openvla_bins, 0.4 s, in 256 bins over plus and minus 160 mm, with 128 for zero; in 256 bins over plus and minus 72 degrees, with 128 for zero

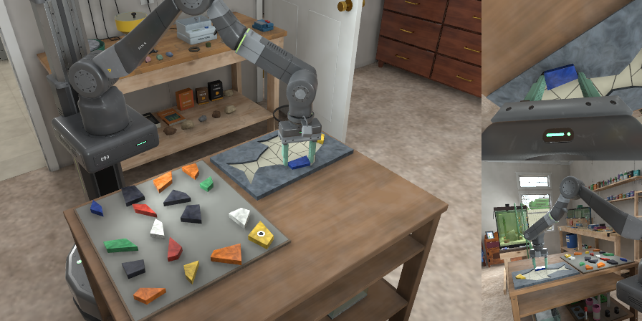R 167 -3 1224, 3 83 56, -99 12 -11, 65. Base. Camera 719, -3 -83 -56

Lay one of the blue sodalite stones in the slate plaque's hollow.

128 129 128 128 128 128 186 128 128 128
